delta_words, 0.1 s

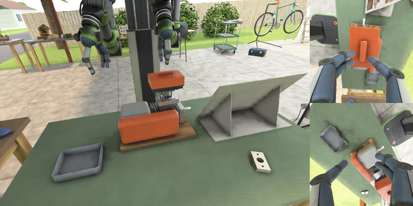R -239 184 609, 0 100 0, 31 0 95, 65, tips 0 -41 145, 12 40 146, -12 40 146. L 36 182 665, 0 100 0, 21 0 -98, 31, tips 0 25 146, 12 -24 147, -12 -24 147. Base. Camera 532, -3 52 86, 100 6 0

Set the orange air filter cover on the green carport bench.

R right 1 down 17 open 1t500500500i500500500m500500500 L down 17 open 1t500500500i500500500m500500500 B500500500
